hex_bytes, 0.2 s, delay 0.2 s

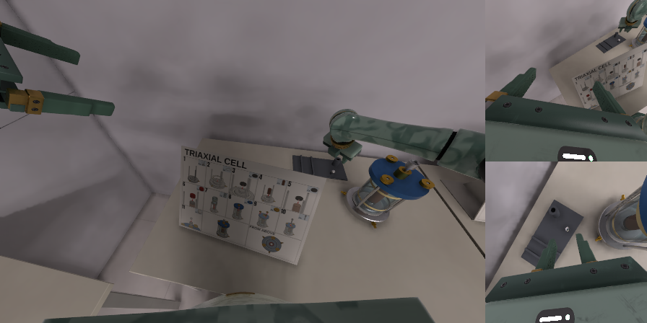R 378 454 444, 41 88 25, 55 -2 -84, 38. L -246 100 263, 42 57 71, 62 40 -68, 110. Base. Camera 1446, 0 73 68, 100 0 0

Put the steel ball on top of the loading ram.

7D47F492A7FB80F800A75800800800800800800000800800800
